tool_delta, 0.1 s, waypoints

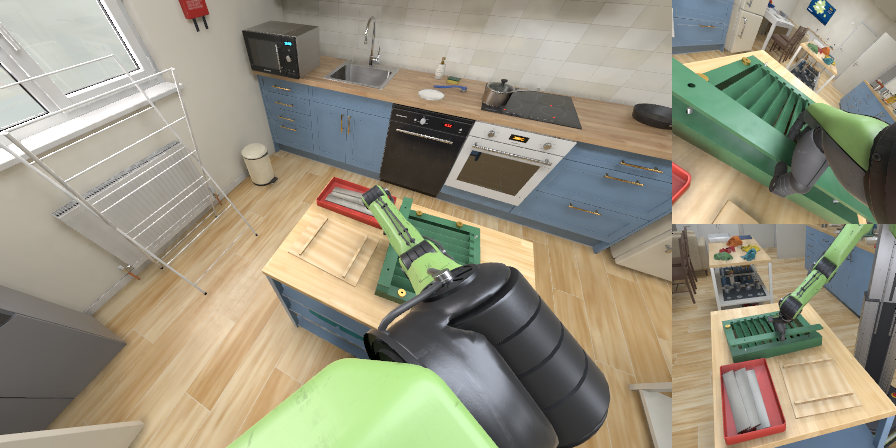R 234 712 487, 3 100 -1, 93 -3 -36, 22, tips 17 22 106, 17 72 108, 6 45 63, -10 42 56. Base. Head -35 52. Camera 802, 0 79 62, 100 0 0

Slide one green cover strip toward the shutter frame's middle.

R497501482498500500486t500505499i501493498m500500500r500500500 B500500500 E500500
